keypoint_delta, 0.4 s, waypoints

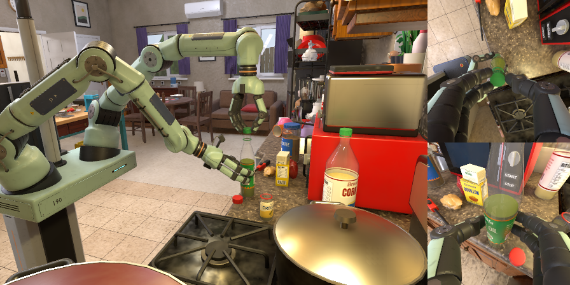R 106 402 965, 86 50 5, 6 0 -100, 46, tips 0 -34 176, 15 34 178, -15 34 178. L 115 228 963, 0 100 0, 82 0 -57, 22, tips 0 23 176, 15 -21 178, -15 -21 178. Camera 497, -1 28 96, 100 3 0

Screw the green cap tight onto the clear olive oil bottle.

R500499500500501486498500515t500524492i500480495m500480495 L499507499488500507512500491t500493498i500504499m500506498
